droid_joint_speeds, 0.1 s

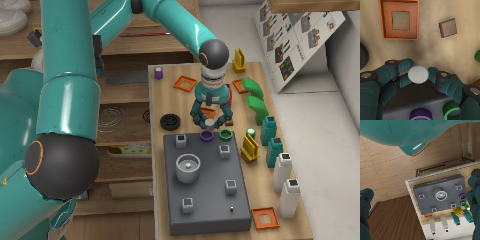R joints 154 37 -58 94 139 -106 18, 216 44 401, 0 0 -100, 0 100 0, 126, tips 0 -75 146, 12 74 147, -12 74 147. L joints 86 91 -64 115 -83 85 38, 439 336 61, 0 1 -100, 99 -14 0, 17, tips 0 17 144, 12 -17 146, -12 -16 146. Torso joints 429. Base. Camera 495 -622 1030, -10 70 -71, 99 14 0

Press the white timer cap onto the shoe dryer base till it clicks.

[0.00, 0.01, 0.00, 0.00, 0.00, -0.01, 0.00, 0.00, 0.000, 0.000, 0.000, 0.000, 0.000, 0.000, 0.000, 0.000, 0.000, 0.63, -0.20, -0.11, -0.10, 0.27, 0.39, 0.22, 0.99, 0.000, 0.000, 0.000, 0.000, 0.000, 0.000, 0.000, 0.000, 0.000, -0.002, 0.000, 0.000, 0.00]
